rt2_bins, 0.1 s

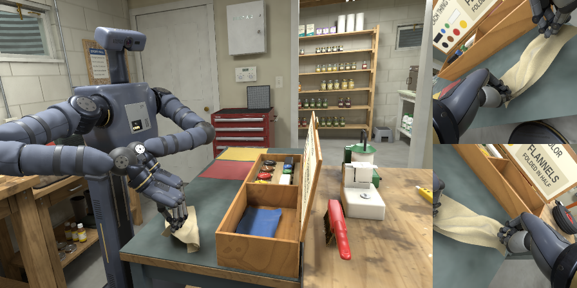R 451 -306 45, 0 1 -100, 90 44 1, 0, tips 17 47 121, 27 54 125, 4 53 124, -12 49 121, -28 51 109. L 351 -161 8, 1 0 -100, -95 -33 -1, 0, tips 14 -42 125, 23 -54 127, 5 -52 126, -12 -47 121, -28 -49 109. Base. Camera 854 -855 432, -41 88 -25, 91 41 -7

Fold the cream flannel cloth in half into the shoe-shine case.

0 128 128 128 128 128 128 254 128 128 128 128 128 128 128 128 128 128 128 128 128 128 128 128 128 131 128 128 128 255 128 128 128 128 128 128 128 128 128 128 128 128 128 128 128 128 128 128
